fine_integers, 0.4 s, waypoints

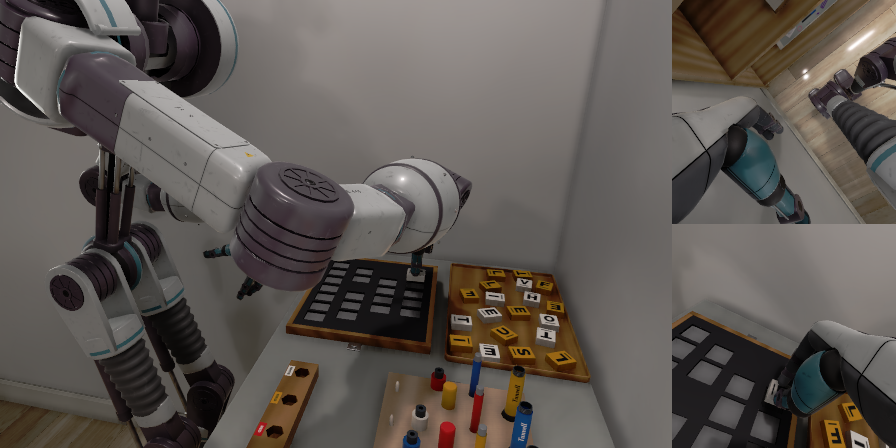R 569 163 889, -13 2 -99, 6 100 1, 1, tips 20 42 154, 24 71 155, 9 55 79. L 62 233 768, -77 10 -63, -63 -2 78, 119, tips 21 14 152, 30 -130 154, 6 -130 154. Base. Camera 603 -848 1374, -20 91 -36, 98 22 1
56884,16347,88878,-936,-30122,-259,62,2029,4212,15370,2411,7110,15549,861,5518,7882,6152,23269,76780,16915,-17456,-9135,11900,2136,1355,15193,2994,-12959,15360,582,-13011,15448,0,0,0

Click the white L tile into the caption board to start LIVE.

56729,16173,88075,-842,-30009,-231,0,2312,6037,14800,2704,5313,14901,860,5523,7875,6149,23286,76769,16911,-17458,-9139,11900,2133,1347,15195,2996,-12955,15362,582,-13005,15450,-1,-4,0
